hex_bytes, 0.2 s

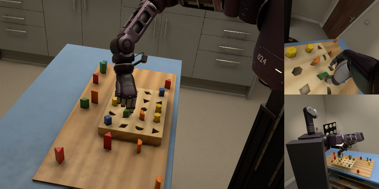R 4 585 752, -2 100 3, 26 3 -96, 19, tips 13 17 104, 13 61 105, 5 36 62, -8 34 53, -18 32 49. Base. Camera 675, 5 58 82, 100 -8 0

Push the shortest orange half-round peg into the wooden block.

80993778C7E87EF49EC3B8008008008008008008008008008007FF816800800800800800800
